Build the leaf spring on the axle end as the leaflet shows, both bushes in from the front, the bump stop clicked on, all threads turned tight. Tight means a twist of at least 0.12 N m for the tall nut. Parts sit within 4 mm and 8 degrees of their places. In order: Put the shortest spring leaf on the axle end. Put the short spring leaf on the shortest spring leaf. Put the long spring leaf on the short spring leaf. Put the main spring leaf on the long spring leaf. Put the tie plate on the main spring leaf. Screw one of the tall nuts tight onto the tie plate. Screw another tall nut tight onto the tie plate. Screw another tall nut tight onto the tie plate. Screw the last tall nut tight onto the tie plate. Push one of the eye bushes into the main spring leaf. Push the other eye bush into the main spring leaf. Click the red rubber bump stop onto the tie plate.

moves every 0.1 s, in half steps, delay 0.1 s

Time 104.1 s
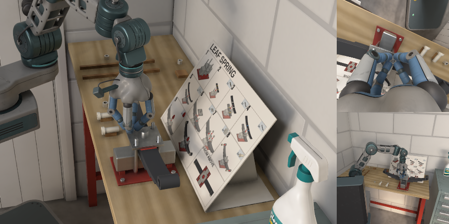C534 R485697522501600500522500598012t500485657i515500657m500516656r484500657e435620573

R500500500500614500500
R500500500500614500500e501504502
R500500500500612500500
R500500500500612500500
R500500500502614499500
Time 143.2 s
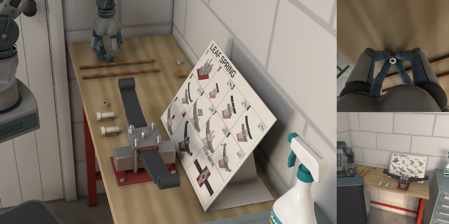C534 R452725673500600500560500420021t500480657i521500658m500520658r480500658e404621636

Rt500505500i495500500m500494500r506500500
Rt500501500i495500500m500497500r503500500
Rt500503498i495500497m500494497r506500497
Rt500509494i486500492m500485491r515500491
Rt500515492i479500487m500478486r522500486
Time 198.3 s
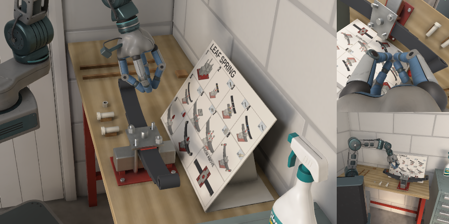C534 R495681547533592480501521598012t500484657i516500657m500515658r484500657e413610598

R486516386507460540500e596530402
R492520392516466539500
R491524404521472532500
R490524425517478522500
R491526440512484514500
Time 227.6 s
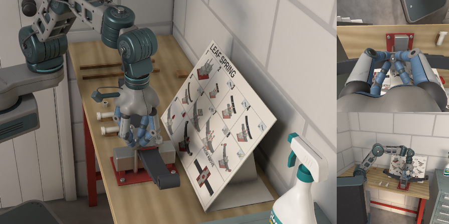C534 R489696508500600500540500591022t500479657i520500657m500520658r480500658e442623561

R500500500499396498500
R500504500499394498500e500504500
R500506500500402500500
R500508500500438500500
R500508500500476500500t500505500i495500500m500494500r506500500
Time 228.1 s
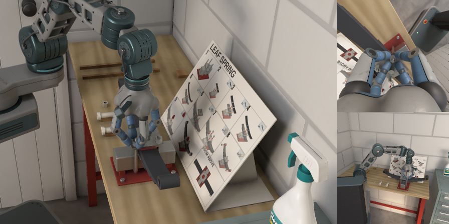C534 R489697508500600500453500588022t500479657i520500657m500520658r480500658e442623561

hold
Rt500505500m500499499
Rt500500499i495500500r500500499
Rt500504498i495500497m500491496r508500496
Rt500510495i486500492m500481491r518500491
Rt500515493i479500487m500474487r525500486
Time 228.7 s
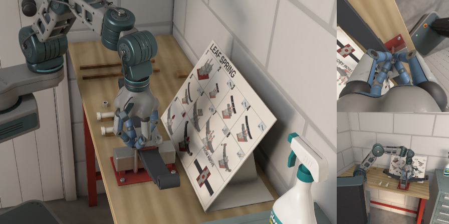C534 R489698508500600500449500586015t500484657i516500657m500518658r483500658e442623561

Rt500511494i483500490m500480489r520500489
R499500498500508500500i484500491m500480490
R499500498500544500500
R499498498500582500500t500511494i483500490m500479489r521500488
R499500498498602501500t500513493i480500488m500477487r523500486
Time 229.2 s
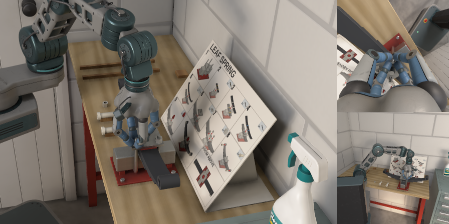C534 R489698508500600501468500595013t500485656i515500657m500516658r484500658e442623561

R500500500498608501500t500514493i478500487m500474485r526500485
R500498500500608500500t500515492i477500486m500473484r527500484
R499500498500608500500
R499500498500608500500e500508500
R499500498500606500500
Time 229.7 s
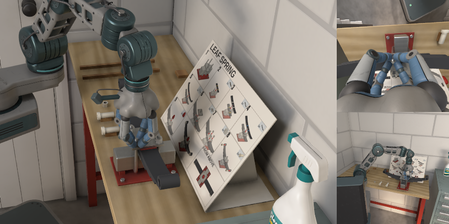C534 R489698508500600500561500580012t500485656i515500657m500516658r485500658e442623561

R499498498500606500500
R501500497500608500500
R501500497500608500500
R501498497500606500500
R501500497501606502500
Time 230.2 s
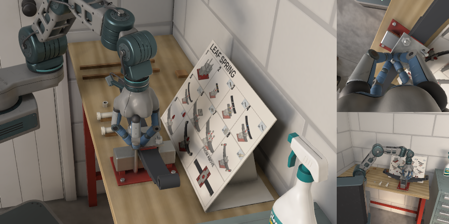C534 R489698508500600500600500494012t500485656i515500657m500516658r485500658e442624561

R501500497501608502500e503508498
R501500497500608500500
R501500497498608501500
R501500497500606500500
R501500497500606500500
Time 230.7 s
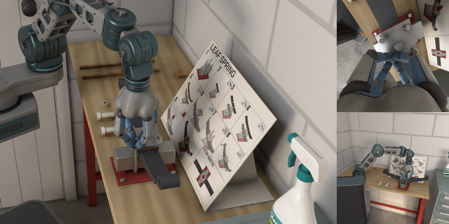C534 R489698508499600500551500414012t500485656i515500657m500516658r485500658e442625561

R498500497500608500500
R498500497500608500500e499506498
R498500497500608500500i476500485m500474485
R498500497500604500500
R499500498500586500500
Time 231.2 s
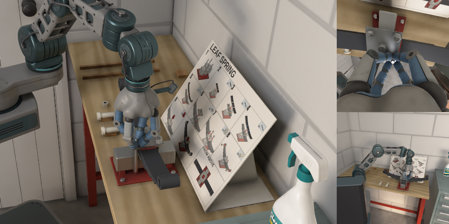C534 R489698508500600500458500409012t500485656i515500657m500516658r485500658e442625561

R499498498500566500500
R499498498500556500500
R499500498500554500500
R499500498499554498500
R499498498497554499500
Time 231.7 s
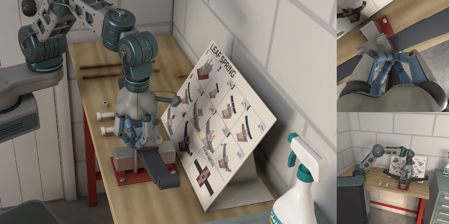C534 R490698508500600501415500448012t500485656i515500657m500516658r484500658e442625561

R499498498500554500500
R499500498500550500500
R499500498500532500500
Ri475500484m499477486r528500482e502508499
R502500499
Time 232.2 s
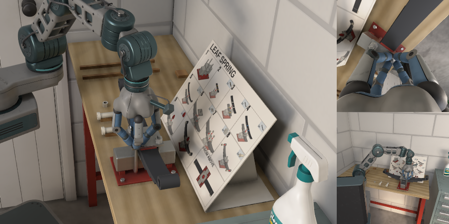C534 R489698508500600500401500483011t500484657i516500657m500513657r484500658e442625561

Rm499479487
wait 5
R503496498t500508496i487499493m500489494r515499492
R503494498t500499500i499500500m500499500r499500500
Rt500498500i502500500m500502500r498500500
Rt500497500i503500500m500503500r497500500
Rm500502499r499500499
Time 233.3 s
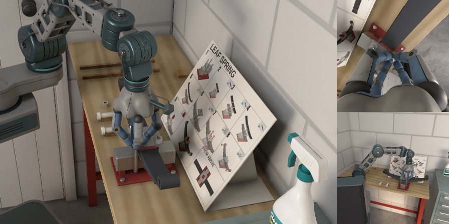C534 R489698508500600500401500484015t500482657i517500657m500515658r481500659e442625561

R501500502500500500500t500499500
hold
R498492501t500501500
R498476501
R497460506499498498500t500496500i504500500m500506500r495500500
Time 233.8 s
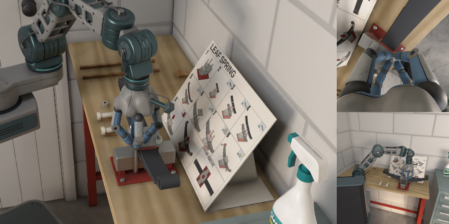C534 R489697508500600500401500484018t500480657i519500657m500518657r480500658e442625561

R491450517496492498500i505500500r496500499
R476448539489484493500
R459454565479474484500
R445464589471466477500
R435474601465460474500m500501500
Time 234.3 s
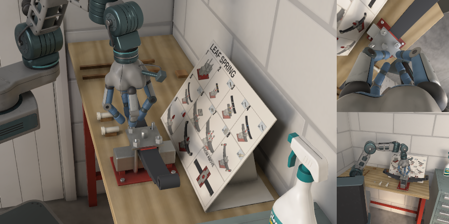C534 R484684518510599490405506469028t500476657i524500657m500523657r476500657e432618574

R435486604466456480500
R435492604475452493500
R442500593485456502500
R453504575494462506500
R463508565500466512500
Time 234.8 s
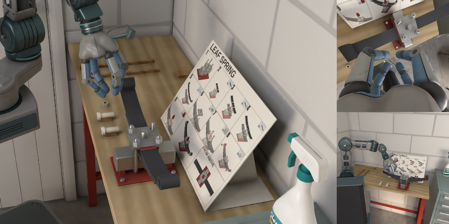C534 R468682543528593476426505433029t500476657i524500657m500524657r476500657e398609605

R469512559505468518500
R467520567510464522500e479500503
R458530584512456525500
R453544596509450520500
R456558601506448510500
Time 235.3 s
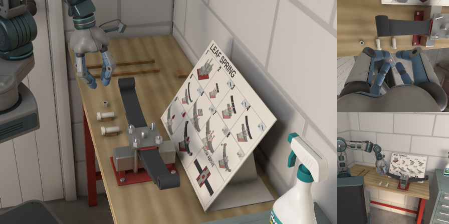C534 R457687563519598490454500411029t500476657i524500657m500524657r476500657e389608610

R462564595503454501500
R468562581499462494500
R478558563497472490500
R486552545497480490500
R493544529497486495500
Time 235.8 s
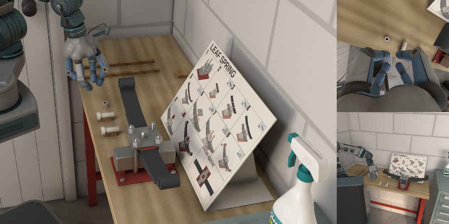C534 R450703584523597496487499401029t500476657i524500657m500524657r476500657e376608613

R500536516499492498500
R502524508499496498500
R502512503500498500500
hold
R500500500500500500500
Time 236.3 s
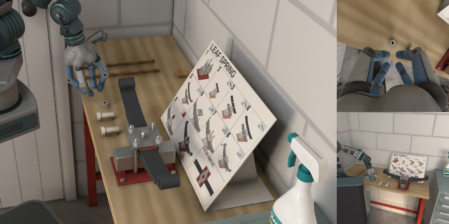C534 R449710588525597496493498400029t500476657i524500657m500524657r476500657e377608612

hold
R499498498
hold
hold
hold
R515504505500500504500
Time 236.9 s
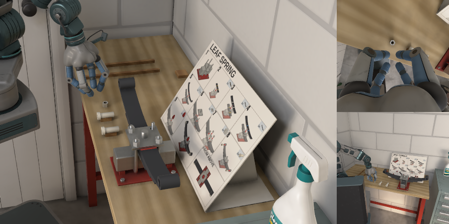C534 R449710587525597496493498400029t500476657i524500657m500524657r476500657e376608612

R528510514501500511500
R538518518503500521500
R537524516505502529500
R532528512505502529500
R526530508504500523500
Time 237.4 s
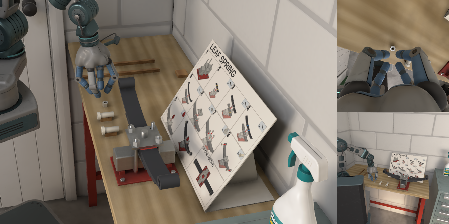C534 R456713591511599498493499400029t500476657i524500657m500524657r476500657e391609609

R515530505502500512500
R506530503
R504526502
R501524502
R500522500500500500500
